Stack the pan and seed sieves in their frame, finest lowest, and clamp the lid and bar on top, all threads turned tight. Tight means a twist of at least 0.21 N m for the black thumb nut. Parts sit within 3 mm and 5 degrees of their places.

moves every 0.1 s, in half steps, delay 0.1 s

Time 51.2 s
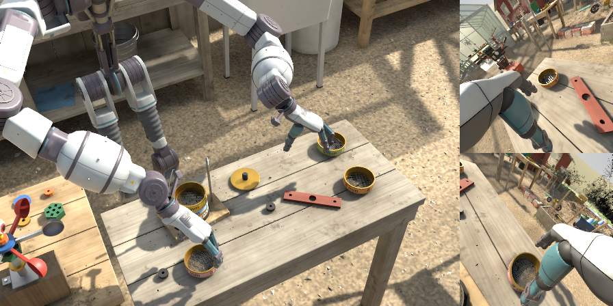C545 R463804454500600500582500442117t522488652i533622656m509628654e345689486 L555799555500600500400500498118t522512652i534374655m509372654e520756670

L577516582500476500500
L576516580500476500500
L569516574501478498500
L560514563501482498500
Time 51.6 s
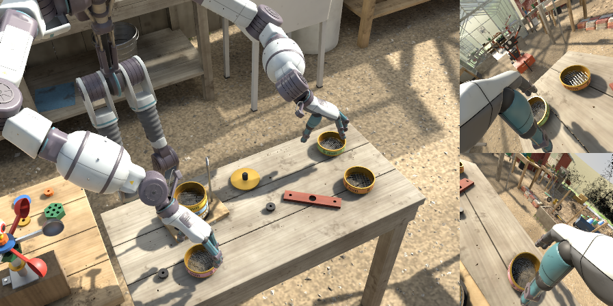C545 R463804454500600499582500442117t522488652i533622656m509628654e345689486 L570802571500600500402500481118t522512652i534374655m509372654e521753680

L545510545500486500500e506486523
L525506527502492501500
L511502512
L503500505501498498500
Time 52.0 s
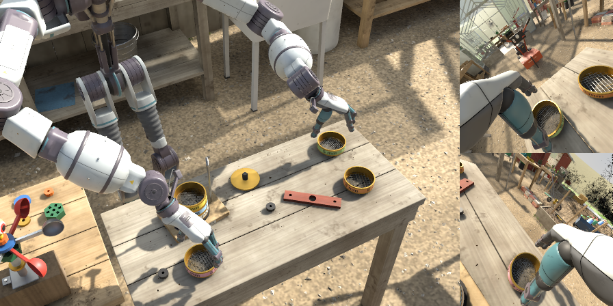C545 R463804454500600500582500442117t522488652i533622656m509628654e345689486 L577804578499600500403500474118t522512652i534374655m509372654e522751683

hold
hold
R500508500
R501518503
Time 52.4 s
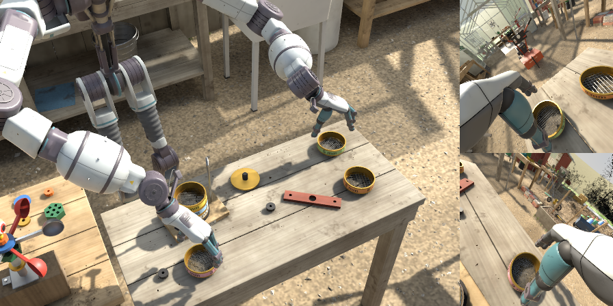C545 R463804454500600499582500442117t522488652i533622656m509628654e345690486 L577803578500600500404500474118t522512652i534374655m509372654e522751683

R501534503
R501542503 L501500498
R499548502
R501544503t500504501i501504499m500498500e513526504
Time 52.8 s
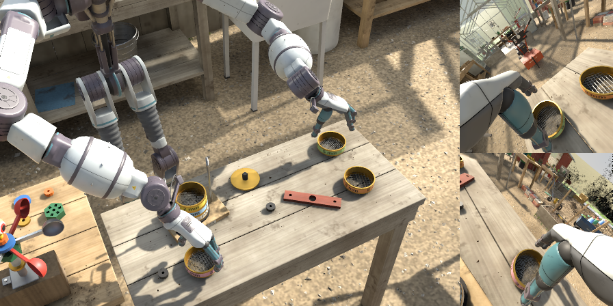C545 R463813455500600500582500442117t522488652i533622656m509628654e347696486 L577804578500600500404500474118t522512652i534374655m509372654e522751683

R500534500t500508501i501501499m500494500e513518504
R502524501500500500500t500511501i501497499m500491500e508514502
Rt500510500i500492499m500490500
Rt500503499i500492499m500495500
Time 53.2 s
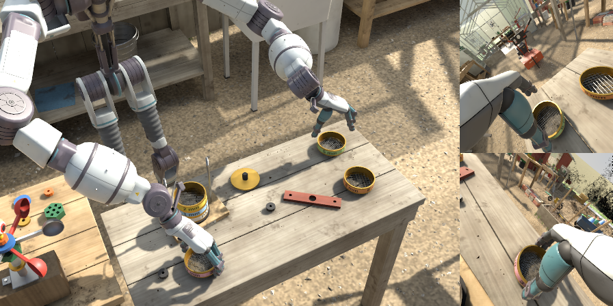C545 R464818455500600500582500442103t522497654i534621655m509621654e349698487 L577804578500600500404500474118t522512652i534374655m509372654e522751683

Rt499496499i500501499m500499500
Rt500514501i500497501m500494500
Rt501531501i499490502m500486500
R500502500t502543497i499479501m500478498
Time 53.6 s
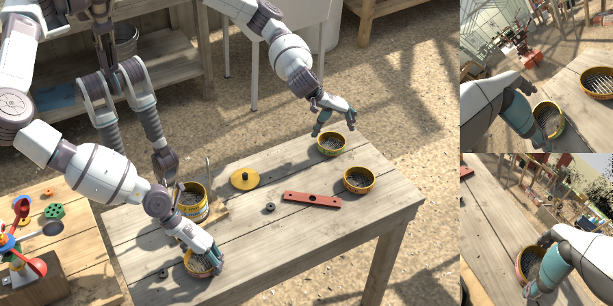C545 R464818455500600500582500442096t522501653i534617655m509618654e349699487 L577803578500600500404500474118t522512652i534374655m509372654e522751683

Rt502540497m499477498
Rt501540497i499479501
R500496500t501538498i498481501m500478499
R500486500t501535498i498483501m500480499
R500464500t501534499i499484501m500481499
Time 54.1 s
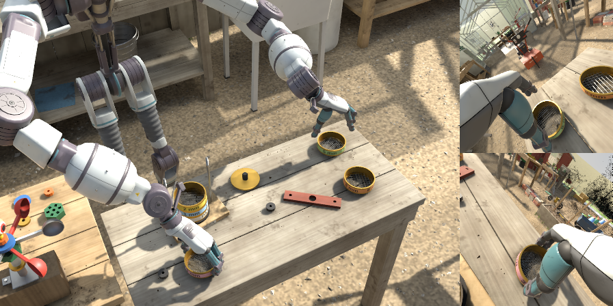C545 R464817455500600500582500442094t521502654i534616655m509617654e349698487 L577804578500600500404500474118t522512652i534374655m509372654e522752683

R501436498t501533499
R500412500e483438495
R499398504e481428494
R499390510500502500500e476426497
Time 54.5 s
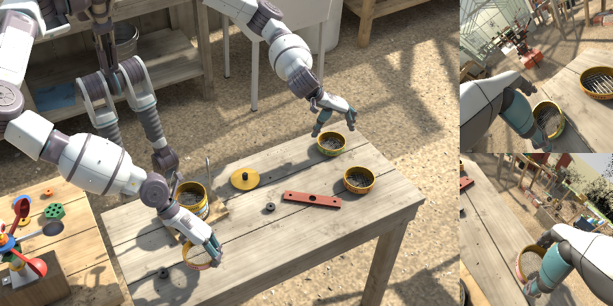C545 R464801455500600499582499442094t521502654i534616655m509617654e344687486 L577803577500600500404500474118t522512652i534374655m509372654e522751683

R497394518502504501500e473432498
R496392526502506501500e471434499
R493396536502508501500e470440501
R490404551499512502500e472446504 L500506500
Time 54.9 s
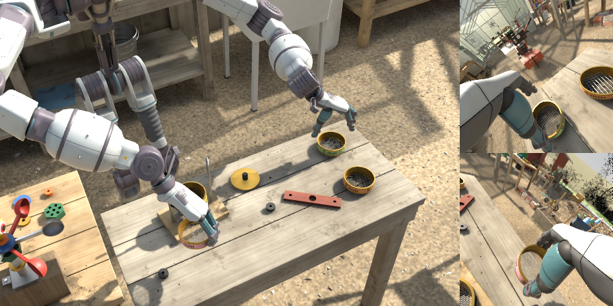C545 R462779460500600500579500439094t521502654i534616655m509617655e338674485 L577804578500600500404500474118t522512652i534374655m509372654e522752683

R489408562499514502500e473448506 L500512500
R485420575501516503500e479456506 L498528499
R484434585502520501500e484464504 L498544499
R482446593502522501500e492470504 L499552497
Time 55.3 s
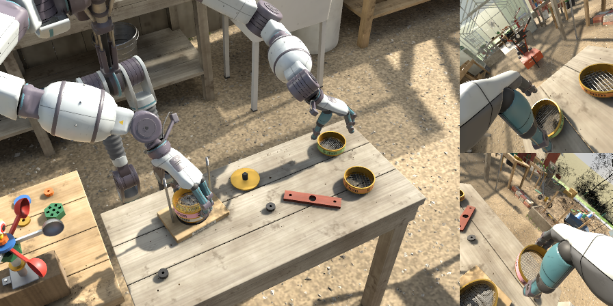C545 R460762475501600500571499430094t521502654i534616655m509617655e333665487 L577809577500600500404500474118t522512652i534374655m509372654e521753683

R482458599501522503500e503474503 L498550499
R483464597499522502500e513476504 L501538498t500493501i500501500m500504500
R482480593499520502500e522484503 L499532502t500490501i500505500m500507500
R486488573501516503500e523490501 L500520500t499488500i500508499m500510500
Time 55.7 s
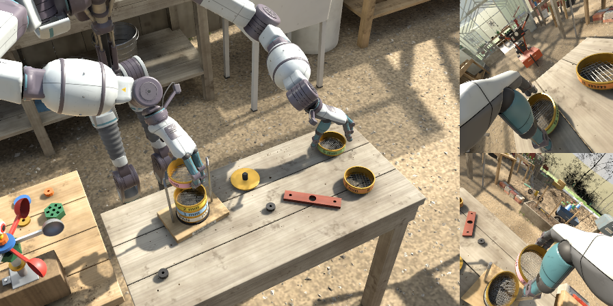C545 R456755495501600499559499420094t521502654i534616655m509617655e334661487 L577818577500600500404500474108t522506653i533378656m509375654e519756682

R491494550501510503500e519494500 Lt499495500i500498499m500511500
R496500526502506501500e515498500 Lt499502500i500492498m500505500
Lt500497500i500495499m500501500
Lt501480501i500507501m500506500
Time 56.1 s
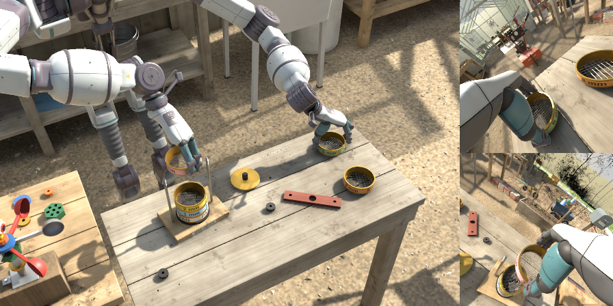C545 R455754501500600500555500416094t521502654i534616655m509617655e337660487 L577819577500600500404500474104t521503653i533374655m509383654e519756682

Lt501465499i499517502m499514499
Lt501458497i499520502m499522498
R501504503 Lm499524498
R501514503 Lt501460496i499518501m500525498
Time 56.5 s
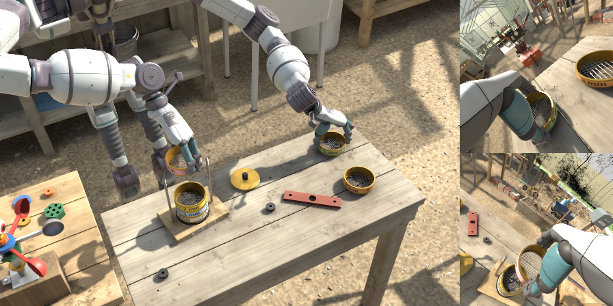C545 R455755502500600500555500417094t521502654i534616655m509617655e337661487 L577819577500600500404500474095t522496654i533382656m509381654e519756682

R501532503
R502552501 Lt501461496i499517501
R501572503e520542496 Lt500462496i499516501m500524498
R501590503e525550495 Lt500465498i499514502m500522499
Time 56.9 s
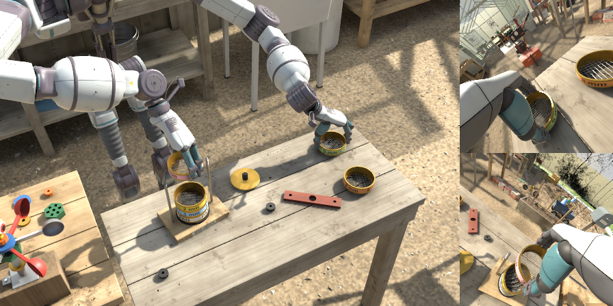C545 R455765502500600500555500417094t521502654i534616655m509617655e339667486 L577819577500600500404500474094t522497653i533382655m509381654e519756682

R501596503e524556497 L500500500t500469498i499512501m500519499
R499596502e520562496 Lt500472499i500510502m500516500
R498578499e515550498 Lt500474499m500518499
R498562499e513540500 Lt499475499i499509501
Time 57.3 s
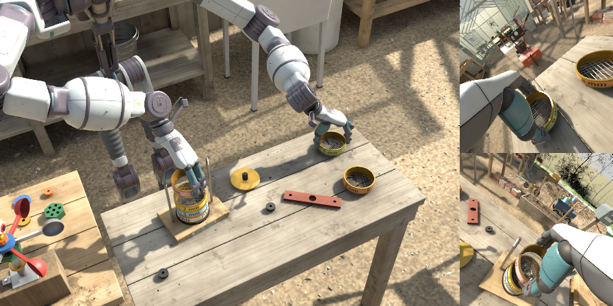C545 R455784502500600501555501417094t521502654i534616655m509617655e344678485 L577819577500600500404500474095t522497653i534381656m509381654e519756682

R500540500 Lt499474499i499510501
R499530502 Lt500472499i499511501m500519499
R499520502
R500514500 Lt500473499i499509501m500518499
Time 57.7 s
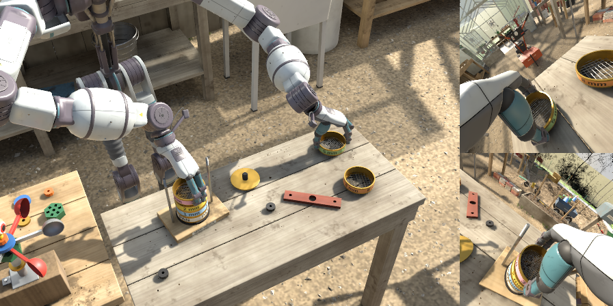C545 R455791502500600500555500417094t521502654i534616655m509617655e345683485 L577819577500600500404500474095t521497653i534382656m509381654e518756682

R500508500
Lt500475499
hold
hold
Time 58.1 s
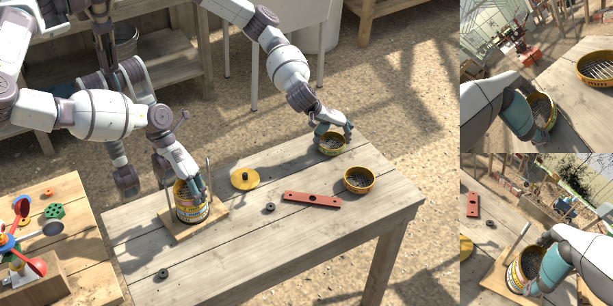C545 R455791502500600500555500417094t521501653i534616655m509617654e345684485 L576819577500600500404500474095t521498653i534382655m509382654e518756682

R500504500t501517501i499492501m500491500 L501488498t500476500i499507501m500516500
R498502499t501500500i500501500m500500501 L499472497500502500500t500477500
Rt500499500m500501500 L490448493500504500500t500478500i499506501m500515500
Ri500501500 L476430484500508500500
R500498500t499500500m500501499 L451424470500514500500t500476500i499507501m500516499
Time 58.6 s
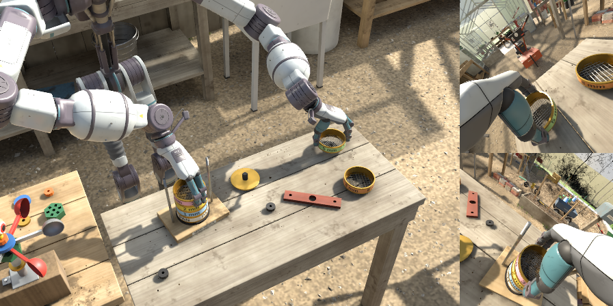C545 R455792502500600500555500417099t522499653i534617655m509618655e345684485 L575812576500600500403500475096t521498653i533382656m509382654e520754683

R500494500i500501500m500501500 L429430457500522500500t500474500i499508501m501517499e511486493
R500484500t500496500i500505500m500505500 L417438451501526503500i499509501e510490486
R500472500t500491499i500509499m500508500 L417436451501526503500t500473499m500518499e510492482
R497448503t500488499i500510499m500510500e494464500 L415440451501526503500t500470499i499510501m500519499e506498475
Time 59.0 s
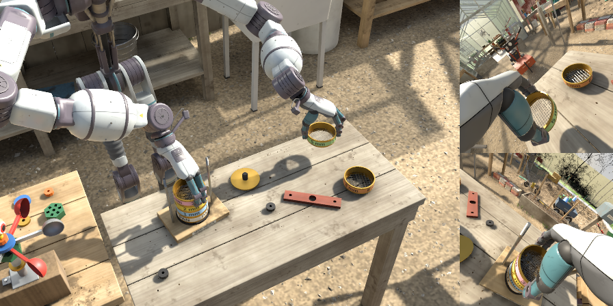C545 R455790502500600500555500417102t521498653i534620655m509620655e345683485 L563799569501600500401501488095t521498653i533382656m509382654e522752681

R493430510496502499500e489454501 L417438449500526500500t500468499i499511502m500520499e505498470
R473436540489504495500e487468500 L417436449499526502500t500469499e505498464
R450464573483506493500i499500500e494498500 L417438451499526502500i499511501e504500459
R436488593478508491500e509524499 L415440451501524503500t501465498i499513501m500522499e504502453
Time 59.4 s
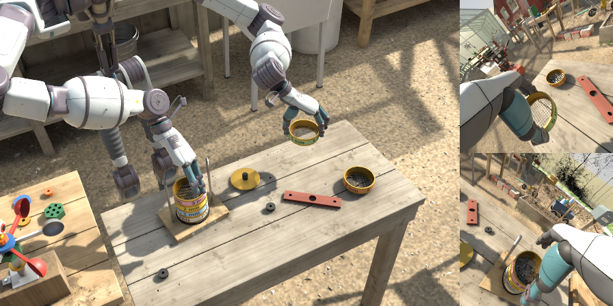C545 R452777507503600495553494416119t521486652i534630654m509630655e342676485 L543784558501600500400501509095t521498653i534382656m509382654e523752674

R431498594474510488500e525538499 L415436449499526502500t501461497i499514501m500523498
R423508581471510487500e531552501 L417438449499526502500t501462497
R416516562469512486500e527564502 L417440451500526500500t501463497i499513501m500522498
R411524525469512484500 L415442449502526501500
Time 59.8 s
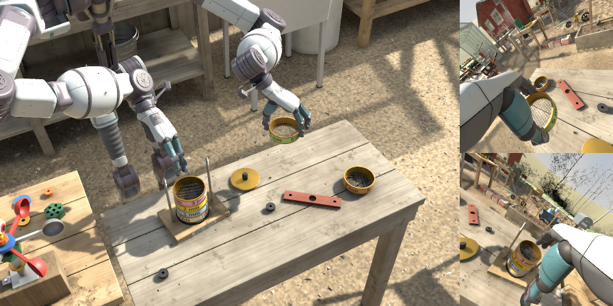C545 R439777522510597479547477415119t521486651i534630654m509630655e345682485 L528773550500600500403500525095t521497653i534383656m509382654e523752666

R408532486469512484500e446588504 L412446446501526503500t501466498i499512501m500521498
R412540452471512487500e393600509 L408454445501526503500t501468499i499511502m500520499
R418542433473510487500e364598519 L407460442500526500500t500470499i499510501m500518499
R429534430474508488500e362576527 L405464441500526500500t500472499i499509501
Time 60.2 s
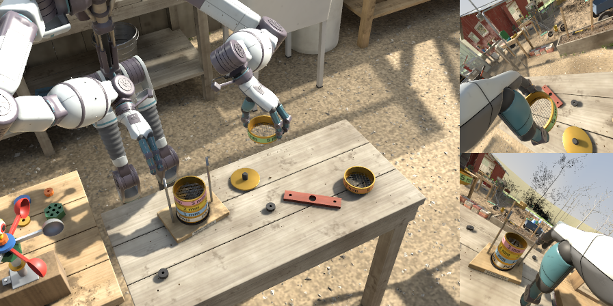C545 R420783519518588455535452420119t521486651i533630654m509630655e328704488 L508761538500600500411500545095t521497653i534382656m509382654e522752647

R439532439480508490500e380562530 L404476443499526502500t501470499i499510501m500519499
R457524455486506491500e415542526 L405478441499526502500t501469499
R473516473489504495500e448526520 L406486440499526502500
R487508488 L404492437500526500500
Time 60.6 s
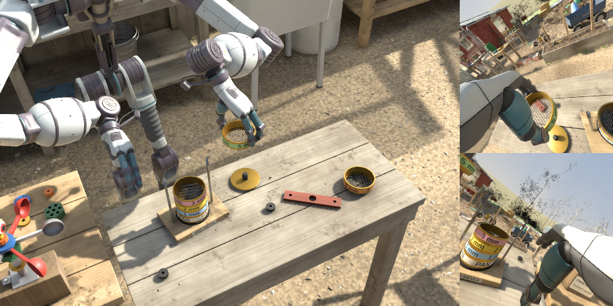C545 R409788507521580444528440425119t521486651i533630654m509630655e309713493 L488756526500600500421500561095t521498653i534383656m509382654e516753630

L404498439500526500500t501467498i499511501m500520498
L404504439499526502500e465504431
L406500440499526502500e466500433
L412498446499524502500t501469499m500519499e467498437
